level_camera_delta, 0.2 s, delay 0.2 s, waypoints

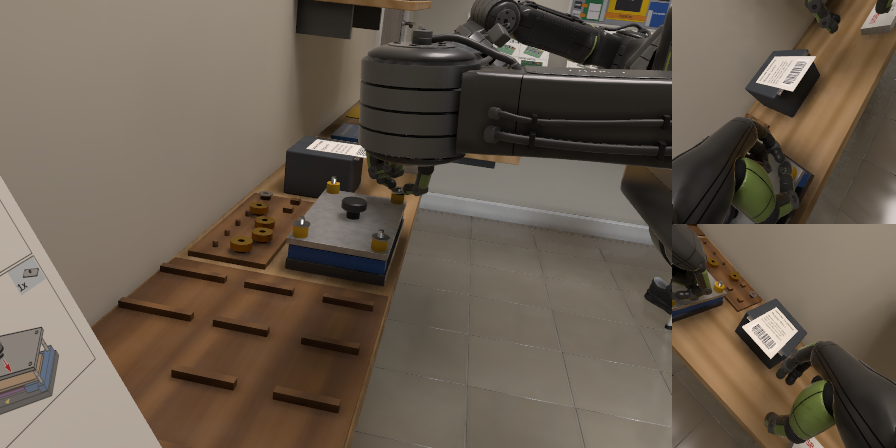R 164 215 1071, 0 100 0, -100 0 -6, 43, tips 15 18 125, 24 75 126, 6 76 125, -10 40 66, -22 39 60. L 116 271 858, 4 100 2, 74 -2 -67, 6, tips 17 -31 107, 18 -61 108, 6 -44 66, -10 -42 59, -21 -41 54. Base. Camera 327, 3 35 93, 100 -10 0

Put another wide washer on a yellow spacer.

R501500500501501500501t500499500i500501500m500500500l500500500 L500500501499500500509t500506500i499493500m500500503r500501502l500500502 B501500500
